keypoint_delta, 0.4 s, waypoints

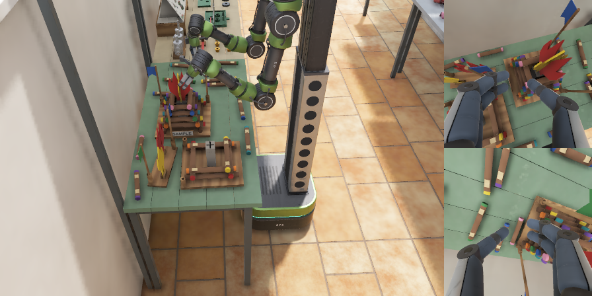R -189 1147 1844, 3 99 -10, 42 -10 -90, 30, tips 0 -24 145, 12 23 146, -12 23 147. L -218 1053 1495, -55 82 18, 34 2 94, 30, tips 0 24 146, 12 -23 146, -12 -23 147. Base. Camera 2203, -3 71 71, 100 4 0

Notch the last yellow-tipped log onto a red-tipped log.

R550561647510499510484499493t500500500i500500500m500500500 L456452664564526494568535502t500500500i500500500m500500500 B500500500
